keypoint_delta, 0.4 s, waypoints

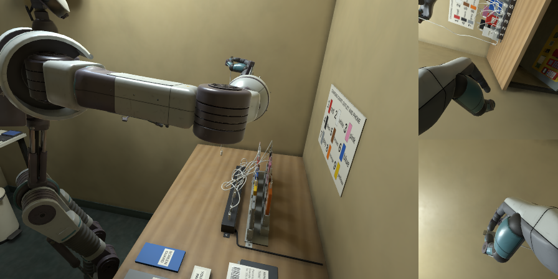R 102 148 1138, -66 -31 69, 72 1 69, 2, tips 25 43 133, 27 74 135, 8 55 79. L -265 559 1342, 39 76 52, -89 17 42, 10, tips 21 -37 153, 23 -80 154, 9 -55 92. Base. Camera 718, 1 44 90, 100 -2 0

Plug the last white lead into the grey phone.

R410500465494500492486500488t501507497i501493496m500500501 L503500499492502503500501500t501501501i500500500m500500500 B500500500
